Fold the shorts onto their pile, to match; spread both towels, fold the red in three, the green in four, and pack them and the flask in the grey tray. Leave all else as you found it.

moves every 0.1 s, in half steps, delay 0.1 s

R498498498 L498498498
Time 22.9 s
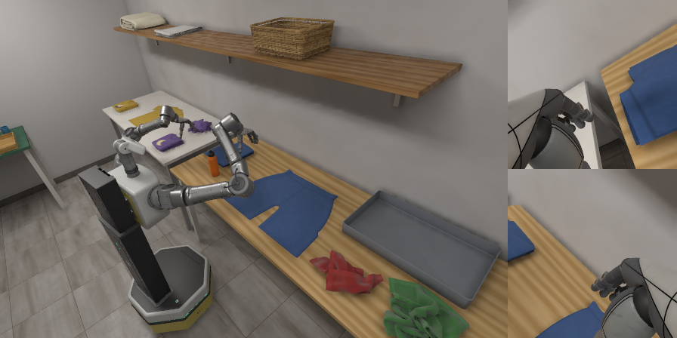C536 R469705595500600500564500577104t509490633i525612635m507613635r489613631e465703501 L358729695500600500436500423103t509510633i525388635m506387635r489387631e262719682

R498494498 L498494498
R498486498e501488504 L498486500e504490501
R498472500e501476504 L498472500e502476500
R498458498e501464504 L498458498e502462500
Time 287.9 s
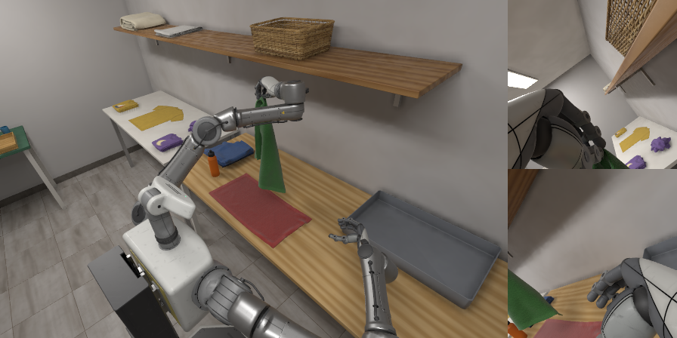C536 R560711436426529561563500577063t512511634i525590635m507591635r489591631e546693305 L499612541461574555543567439000t519450632i527439636m506439635r489446632e445614475

Lt502476487
Lt502476487
Lt502476487
Lt502476487
Lt502476487
Lt502476487
Lt502476487
Lt502476487
Lt502476487
Lt502476487
R492502509499500496500t500499500i500501500m500501500r500501500 Lt502476487
R488508522495498491500t500500501i501500500m500500501r500501500 Lt502476487
R481516542488498484500t500498500i500503500m500503500r500503500 Lt502476487
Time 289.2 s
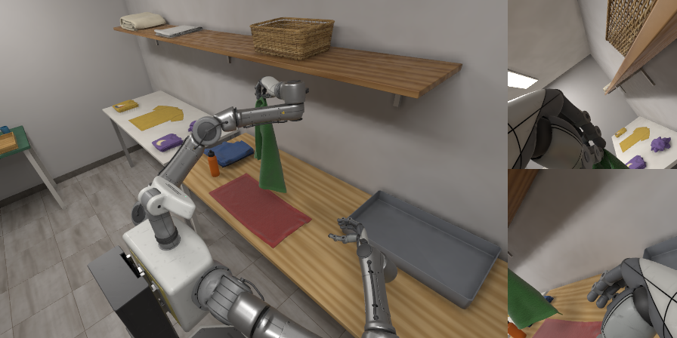C536 R560712437426531560563500578064t512511634i525591635m507591635r489591631e546693305 L499612541461574555543567439000t519450632i527439636m506439635r489446632e445614475

R477524557485498477500t500499500i500501500m500501500r500501500 Lt502476487
R471530566484498475500t499497500i500504500m500504500r500503500 Lt502476487
R469534568482498473500t500499500i500501500m500500501r500500501 Lt502476487
R467536568482498473500t499497500i500503500m500503500r500503500 Lt502476487
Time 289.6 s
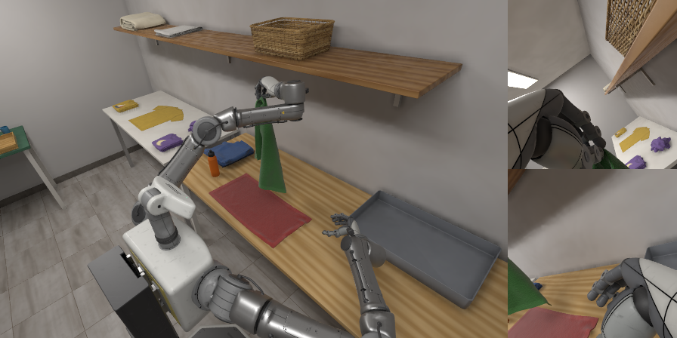C536 R556719448430547555561499579069t512508634i525593635m507594635r489594631e551688314 L499613542461574555543567439000t519450632i527439636m506439635r489446632e445614475

R463536565482498471500t500499500i500501500m500501500r500501500 Lt502476487
R461538565482498471500t499496500i500504500m500504500r500504499 Lt502476487
R459538564484496473500t500499500i500501500m500501500r500501500 Lt502476487
R460542562484498473500t499496500i500503500m500503500r500504500 Lt502476487
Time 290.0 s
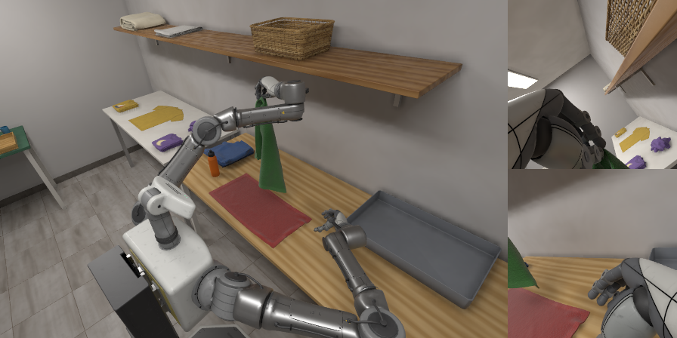C536 R549727461440566546559497581074t511506634i525596635m507596636r489597631e556687327 L499612541462574555543567439000t519450632i527439636m506439635r489446632e445614475

R460542562484498473500t500499500i500501500m500501500r500501500 Lt502476487
R458544560482498473500t499496500i500504500m500504500r500504500 Lt502476487
R456544560482498473500t500499500i500501500m500501500r500501500 Lt502476487
R454544557484496473500t499496500i500504500m500504500r500504500 Lt502476487
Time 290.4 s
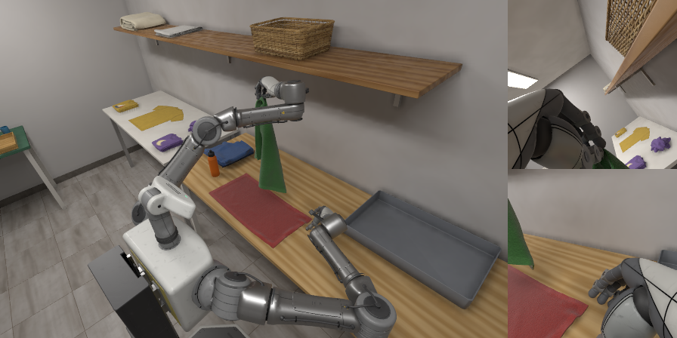C536 R542737473453581535557497582080t511503634i525599635m507599636r489600631e559697343 L499612541461574555543567439000t519450632i527439636m506439635r489446632e445614475

R453546555484496473500t500498500i500501500m500501500r500501500 Lt502476487
R451546555484496473500t499496500i500505500m500505500r500504500 Lt502476487
R449548555482498473500t500499500i500502500m500502500r500502500e487526603 Lt502476487
R444550556482498471500t499496500i500505500m500505500r500505500e483520607 Lt502476487
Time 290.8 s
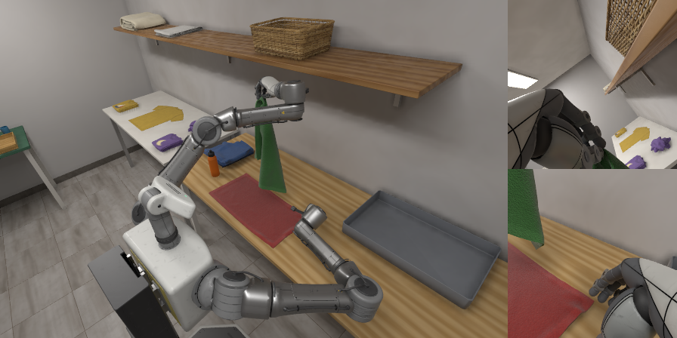C536 R534748484468592524554496584087t510499634i525603636m507602636r489603631e559704361 L499612541461574555543567439000t519450632i527439636m506439635r489446632e445614475

R440552557482496471500t500498500i500501500m500502500r500502500 Lt502476487
R436554557484496473500t499496500i500504500m500504500r500504500 Lt502476487
R436554555484496473500t500498500i500501500m500502500r500502500 Lt502476487
R446560546484496473500t500497500i500503500m500503500r500503500 Lt502476487
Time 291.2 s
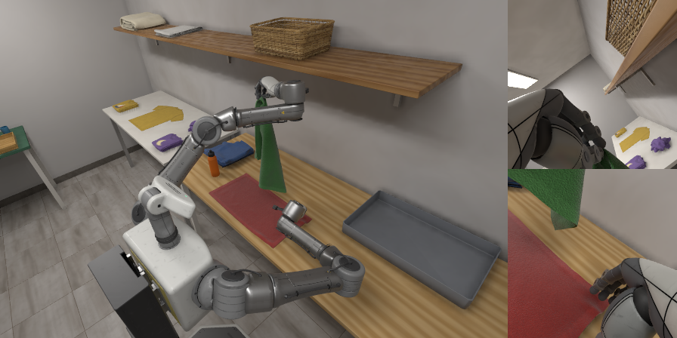C536 R523759496486598512551497586095t510495634i525607635m507606636r489607632e554709383 L499612542461574555543567439000t519450632i527439636m506439635r489446632e445614475

R458564536484496475500e458518582 Lt502476487
R472562522489498482500e467520555 Lt502476487
R486552510 Lt502476487
R494538501 Lt502476487
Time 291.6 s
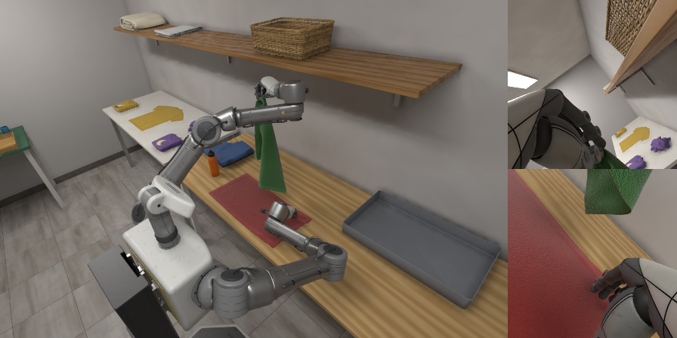C536 R516772502501600502549498587099t509493634i525609635m507608636r488609632e546713400 L499613542462574555543567439000t519450632i527439636m506439635r489446632e445614475

R498520500 Lt502476487
R498512500 Lt502476487
R498508498 Lt502476487
R498506498 Lt502476487
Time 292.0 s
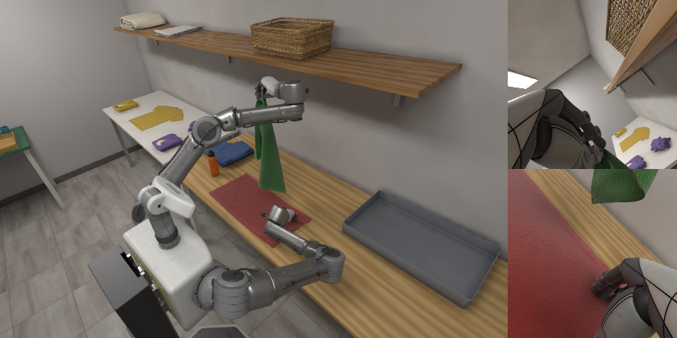C536 R516777502501600502549497587099t509493634i525609635m507608636r488609632e544717400 L499612541462574555543567439000t519450632i527439636m506439635r489446632e445614475

Ri500499500r500499500 Lt502476487
Rt500505501i500497501m500499500r500495500 Lt502476487
Rt500510502i499494501m500497500 Lt502476487
Rt500510502r500496500 Lt502476487
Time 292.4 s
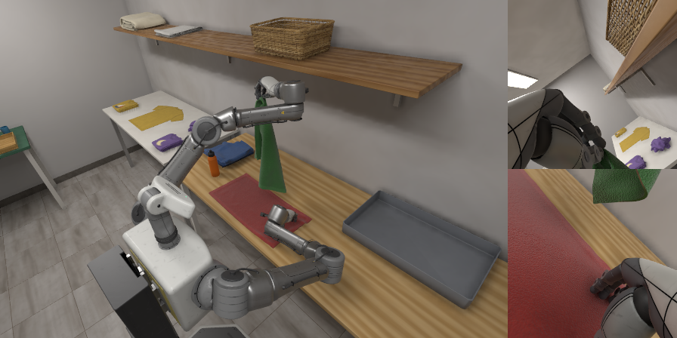C536 R516777502501600502549498587098t509494634i525607636m507608636r489606632e544717400 L499612542462574555543567439000t519450632i527439636m506439635r489446632e445614475

R498502500t500509502 Lt502476487
Rt500506501r500498500 Lt502476487
Rt499502500i500501500 Lt502476487
Rt499501500i500502500m500501500 Lt502476487
R501502496t499500500 Lt502476487
R508502485i500502499 Lt502476487
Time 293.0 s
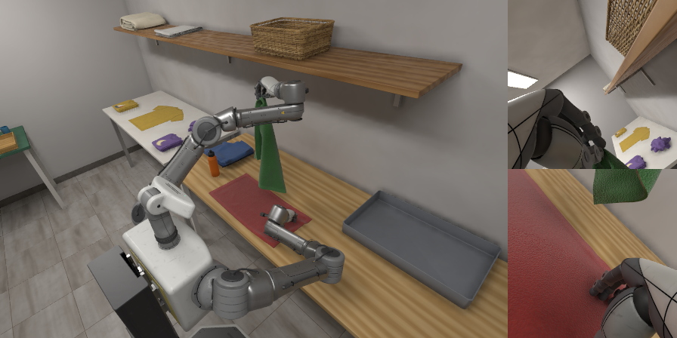C536 R516777502501600502549498587093t510496635i524604636m507606636r489602631e544717400 L499612542462574555543567439000t519450632i527439636m506439635r489446632e445614475

R519502473t500499500 Lt502476487
R533502457t500501500 Lt502476487
R543502446e530490442 Lt502476487
R548504439t500501500 Lt502476487
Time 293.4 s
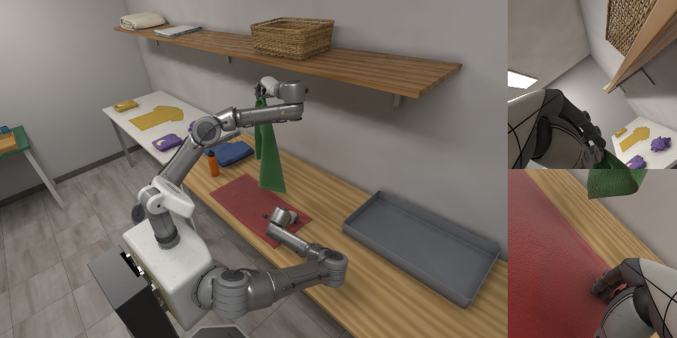C536 R519777498501600502549498587094t510496635i524605636m507607636r489602631e547717395 L499613542462574555543567439000t519450632i527439636m506439635r489446632e445614475

R546504439t500499500 Lt502476487
R546504439 Lt502476487
R548504441500498500500 Lt502476487
R548504439t500499499e521484434 Lt502476487
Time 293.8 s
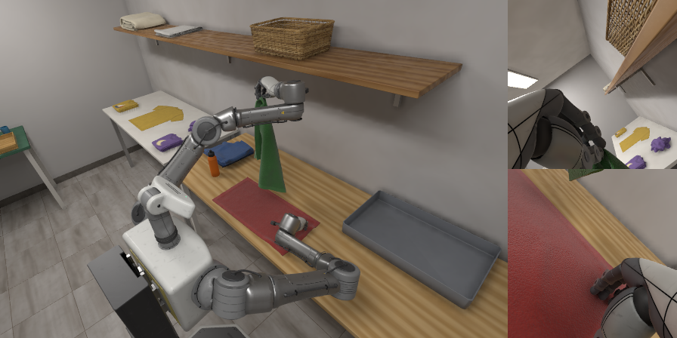C536 R529777486501600502549497587094t510496635i524606636m507607636r489602631e553715382 L499612541462574555543567439000t519450632i527439636m506439635r489446632e445614475

R548504439 Lt502476487
R546502439i500501500 Lt502476487
R546502439r500499500 Lt502476487
R546502441i501500500m500499500 Lt502476487
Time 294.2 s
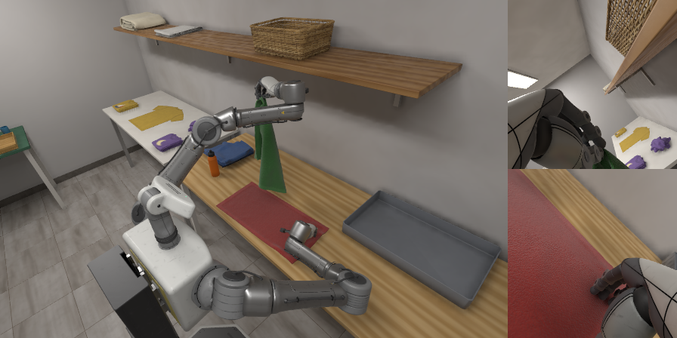C536 R538777475501600502548498588095t510495634i524606635m507607636r489602631e556711369 L499612542462574555543567439000t519450632i527439636m506439635r489446632e445614475

R546502441e508480437 Lt502476487
R546502441i500499500e508474438 Lt502476487
R546502439 Lt502476487
R546502441500498500500r500499500 Lt502476487
